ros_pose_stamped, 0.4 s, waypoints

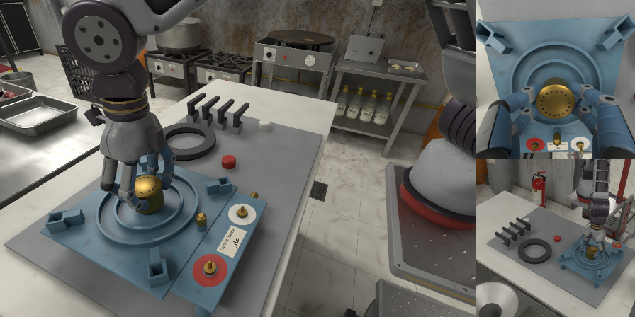R 823 324 103, 0 0 -100, -1 -100 0, 39, tips 19 -27 146, 18 27 146, -18 27 146, -18 -27 146. Base. Camera 553 557 417, 31 -74 -59, -91 -41 4
pose: {position: {x: 0.8232, y: 0.3243, z: 0.1031}, orientation: {x: -1.000, y: 0.004, z: -0.002, w: 0.002}}
gripper: {position: 0.0386}
thumb: {thumb_x: 0.0189, thumb_y: -0.0273, thumb_z: 0.1459}
index: {index_x: 0.0184, index_y: 0.0272, index_z: 0.1460}
middle: {middle_x: -0.0184, middle_y: 0.0269, middle_z: 0.1456}
ring: {ring_x: -0.0184, ring_y: -0.0272, ring_z: 0.1457}
base: {forward: 0.0000, left: 0.0000, turn_left: 0.000}

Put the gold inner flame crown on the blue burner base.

pose: {position: {x: 0.8233, y: 0.3245, z: 0.0947}, orientation: {x: -1.000, y: 0.001, z: -0.002, w: 0.002}}
gripper: {position: 0.0236}
thumb: {thumb_x: 0.0186, thumb_y: -0.0155, thumb_z: 0.1425}
index: {index_x: 0.0184, index_y: 0.0105, index_z: 0.1413}
middle: {middle_x: -0.0184, middle_y: 0.0112, middle_z: 0.1409}
ring: {ring_x: -0.0184, ring_y: -0.0106, ring_z: 0.1410}
base: {forward: 0.0001, left: 0.0000, turn_left: 0.000}
